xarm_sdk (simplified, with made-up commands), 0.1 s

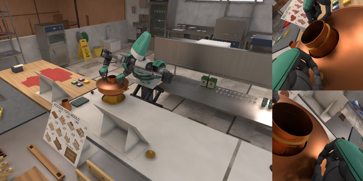R 481 -178 201, 7 0 -100, 96 28 7, 0, tips 18 40 106, 19 56 108, 7 45 62, -11 43 56, -22 42 51. L 480 32 202, 6 -6 -100, -45 89 -8, 0, tips 17 -37 106, 19 -53 109, 7 -45 62, -10 -43 56, -22 -42 51. Base. Camera 1580 1115 981, -68 -55 -48, -62 78 0
right.set_servo_cartesian([481.1, -177.7, 201.0, 176.1, 1.0, 106.3])
right.set_gripper_position(0)
right.move_thumb(17.6, 40.4, 106.0)
right.move_index(18.7, 56.2, 107.8)
right.move_middle(6.5, 45.3, 62.4)
right.move_ring(-10.5, 42.6, 56.0)
right.move_little(-22.1, 42.0, 50.9)
left.set_servo_cartesian([480.0, 32.2, 202.2, -175.7, 1.5, -153.3])
left.set_gripper_position(0)
left.move_thumb(17.5, -37.5, 106.4)
left.move_index(19.2, -53.0, 108.6)
left.move_middle(6.6, -44.6, 62.3)
left.move_ring(-10.1, -43.3, 55.7)
left.move_little(-22.1, -42.4, 50.6)
base.move(0.0, 0.0, 0.0)

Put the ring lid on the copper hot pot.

right.set_servo_cartesian([480.5, -177.7, 195.6, 176.0, 1.0, 106.3])
right.move_thumb(20.6, 60.5, 91.8)
right.move_index(23.5, 36.3, 90.9)
right.move_middle(6.6, 44.9, 62.7)
right.move_ring(-10.7, 42.8, 55.9)
right.move_little(-21.6, 42.0, 50.7)
left.set_servo_cartesian([479.3, 32.3, 196.8, -175.8, 1.2, -153.3])
left.move_thumb(21.4, -58.6, 92.3)
left.move_index(24.0, -32.1, 89.6)
left.move_middle(6.6, -44.1, 62.6)
left.move_ring(-10.4, -42.7, 56.0)
left.move_little(-21.5, -41.9, 50.9)
